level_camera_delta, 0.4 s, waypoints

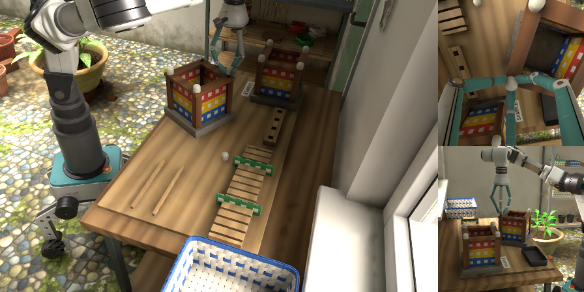R 56 505 916, 1 100 0, -48 0 88, 14, tips 0 -13 198, 11 7 198, -13 7 199. Base. Camera 1481, 3 67 75, 100 -5 0

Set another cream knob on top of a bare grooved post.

R500512500500499500505t500519493i471486487m531481484 B500500500
